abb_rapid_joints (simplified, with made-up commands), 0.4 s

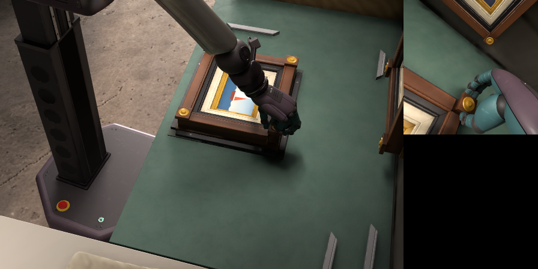R joints 42 68 33 89 62 -7 -106, 631 -126 83, 1 0 -100, 99 11 1, 31, tips 15 24 124, 24 70 126, 7 70 125, -10 43 56, -22 41 51. Torso joints 852. Base. Camera 787 -995 1043, -25 61 -75, 93 38 0
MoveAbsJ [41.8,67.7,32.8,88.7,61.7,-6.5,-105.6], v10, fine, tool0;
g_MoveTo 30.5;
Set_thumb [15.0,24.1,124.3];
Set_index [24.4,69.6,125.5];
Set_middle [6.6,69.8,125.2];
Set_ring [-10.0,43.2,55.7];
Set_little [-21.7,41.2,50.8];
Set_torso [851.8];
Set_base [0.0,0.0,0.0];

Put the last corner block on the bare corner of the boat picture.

MoveAbsJ [43.8,71.0,36.0,88.7,58.1,-9.6,-104.8], v40, fine, tool0;
g_MoveTo 16.3;
Set_thumb [16.0,30.2,123.3];
Set_index [23.4,66.6,124.5];
Set_middle [6.6,66.8,124.2];
Set_ring [-10.1,43.5,55.4];
Set_little [-21.3,41.2,50.8];
Set_base [0.1,0.1,0.0];
